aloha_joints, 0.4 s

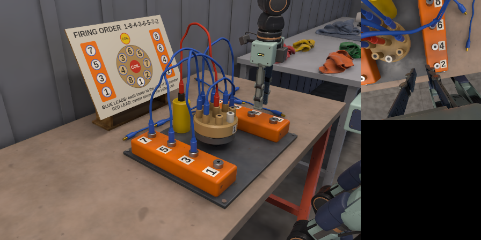R joints -30 13 10 126 -8 42 39, 324 216 960, 2 -5 -100, 10 -99 5, 32. Torso joints 364. Base. Camera -32 1007 1311, 58 -68 -45, -76 -65 0
[-0.518, 0.230, 0.171, 2.202, -0.137, 0.736, 0.685, 0.23, 0.364, 0.000, 0.000, 0.000]

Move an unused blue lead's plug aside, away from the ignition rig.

[-0.238, 0.264, 0.152, 2.228, -0.050, 0.778, 0.059, 0.23, 0.364, 0.000, 0.000, 0.000]
